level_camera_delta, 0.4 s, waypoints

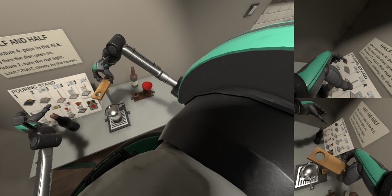R -217 381 368, -1 100 -1, -97 -1 25, 42, tips 15 17 124, 24 74 126, 6 74 125, -10 42 56, -22 42 51. L -522 416 212, -34 26 90, 94 1 35, 88, tips 15 5 124, 21 -98 126, 4 -98 125, -13 -98 121, -28 -97 106. Base. Head -41 56. Camera 710, 0 83 56, 100 0 0

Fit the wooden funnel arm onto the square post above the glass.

R448520473500447500485t504537488i498479495m499483495r500500500l501500500 L500500500t500500500i500501500m500500500r500500500l500499500 B500500500 E501500
